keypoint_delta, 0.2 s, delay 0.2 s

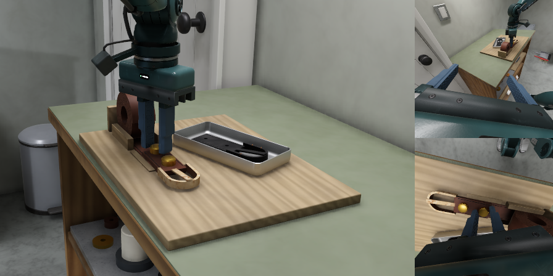R -67 287 741, 1 100 0, -79 1 61, 26. L -396 113 1092, 88 33 -33, -44 38 -81, 110. Base. Camera 329, 1 35 94, 100 -4 0

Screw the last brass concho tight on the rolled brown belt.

R500500500508500539492500461 L500500500 B500500500
